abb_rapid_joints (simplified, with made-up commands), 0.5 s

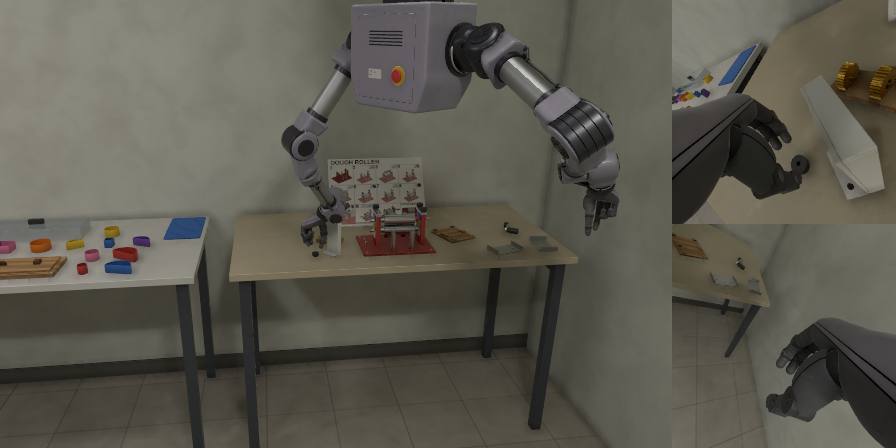R joints -45 62 126 27 -33 25, 321 -386 312, 0 0 -100, 94 34 0, 36, tips 15 21 125, 23 72 126, 5 72 125, -11 40 66, -27 38 59. L joints -38 15 74 -27 -53 133, 37 494 52, 0 0 -100, 25 -97 0, 37, tips 15 -21 124, 23 -73 125, 5 -73 125, -11 -40 66, -27 -38 60. Torso joints 762. Base. Camera -1059 -1083 822, 57 75 -34, 80 -60 0
T_ROB_R: MoveAbsJ [-44.9,61.9,125.8,26.7,-32.6,24.7], v10, fine, tool0;
T_ROB_R: g_MoveTo 35.7;
T_ROB_R: Set_thumb [15.1,21.4,124.7];
T_ROB_R: Set_index [22.7,71.8,125.5];
T_ROB_R: Set_middle [5.0,72.4,125.2];
T_ROB_R: Set_ring [-11.3,40.3,65.7];
T_ROB_R: Set_little [-27.1,37.9,59.2];
T_ROB_L: MoveAbsJ [-38.2,15.3,74.0,-27.3,-53.3,132.6], v10, fine, tool0;
T_ROB_L: g_MoveTo 36.8;
T_ROB_L: Set_thumb [15.0,-21.3,124.0];
T_ROB_L: Set_index [22.8,-73.2,125.2];
T_ROB_L: Set_middle [5.0,-73.0,125.2];
T_ROB_L: Set_ring [-11.3,-40.1,65.9];
T_ROB_L: Set_little [-27.0,-37.6,59.6];
Set_torso [762.3];
Set_base [0.0,0.0,0.0];

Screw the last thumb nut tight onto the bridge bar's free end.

T_ROB_R: MoveAbsJ [-45.0,62.0,125.8,26.7,-32.5,24.8], v10, fine, tool0;
T_ROB_R: Set_thumb [15.2,21.4,124.7];
T_ROB_R: Set_index [22.8,71.8,125.5];
T_ROB_R: Set_middle [5.0,72.2,125.1];
T_ROB_R: Set_ring [-11.5,40.2,65.8];
T_ROB_R: Set_little [-27.2,37.8,59.3];
T_ROB_L: MoveAbsJ [-36.7,14.7,70.9,-28.5,-51.9,133.4], v30, fine, tool0;
T_ROB_L: g_MoveTo 37.0;
T_ROB_L: Set_thumb [14.9,-21.3,124.1];
T_ROB_L: Set_index [23.2,-73.4,125.2];
T_ROB_L: Set_middle [5.0,-72.5,124.8];
T_ROB_L: Set_ring [-11.4,-40.4,65.2];
T_ROB_L: Set_little [-27.0,-37.6,59.7];
Set_base [0.0,0.1,0.0];
